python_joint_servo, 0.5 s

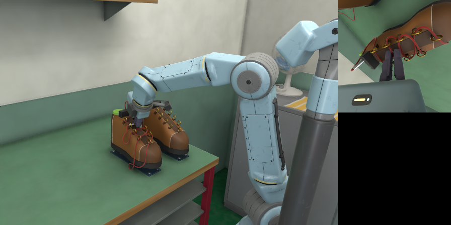R joints -57 10 -42 103 -30 57 -67, 527 105 163, 44 -18 -88, -86 21 -47, 5. Torso joints 340. Base. Camera -193 708 563, 64 -68 -36, -71 -70 5
arm.servo_j([-0.990, 0.167, -0.735, 1.796, -0.515, 0.988, -1.161])
arm.gripper.move(0.005)
torso.move(0.340)
base.move(0.000, 0.000, 0.000)

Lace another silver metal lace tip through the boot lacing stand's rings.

arm.servo_j([-0.936, 0.238, -0.728, 1.598, -0.567, 1.304, -1.388])
arm.gripper.move(0.000)
